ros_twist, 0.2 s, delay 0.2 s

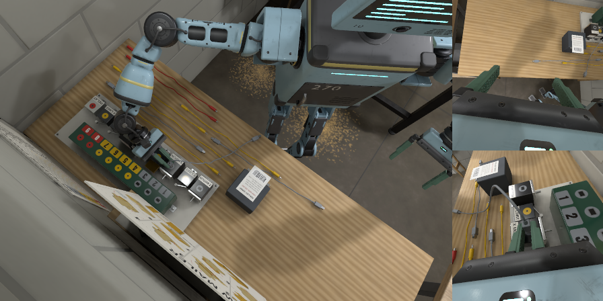R 321 -573 94, 47 64 -61, 81 -59 0, 14. L 384 154 330, 42 -42 -81, -72 -70 -1, 110. Base. Camera 630 -435 1140, -33 6 -94, -2 100 7

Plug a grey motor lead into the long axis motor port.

right_twist: {linear: {x: 0.000, y: 0.000, z: -0.037}, angular: {x: 0.00, y: 0.00, z: 0.00}}
right_gripper: {position: 0.000}
left_twist: {linear: {x: 0.000, y: 0.000, z: 0.000}, angular: {x: 0.00, y: 0.00, z: 0.00}}
left_gripper: {position: 0.110}
cmd_vel: {linear: {x: 0.000, y: 0.000}, angular: {z: 0.00}}
